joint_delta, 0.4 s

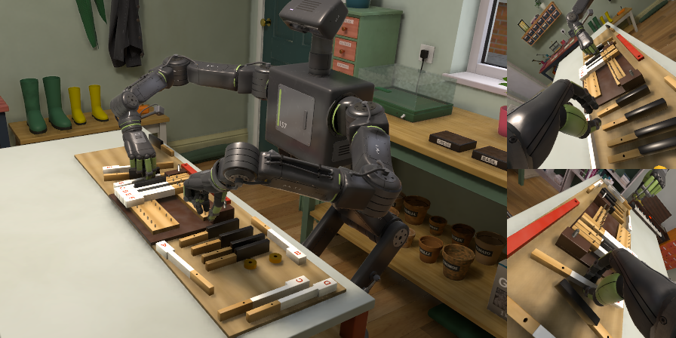R joints 91 56 -99 92 126 -61 -66, 469 -189 30, 0 1 -100, 1 100 1, 7, tips 15 35 124, 23 57 126, 7 57 125, -10 40 60, -21 39 54. L joints 77 52 -63 81 119 -80 -57, 506 235 120, 0 -20 -98, -8 98 -19, 15, tips 15 -31 124, 24 -62 125, 7 -62 126, -10 -40 66, -21 -39 60. Torso joints 350. Base. Camera 1024 1142 675, -53 -75 -40, -83 56 4

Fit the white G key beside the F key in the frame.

R535501488505514487512493t501514496i499493498m499493497r500501497l500501497 Lt500500500i501499501m500500500l500500500 B500500500
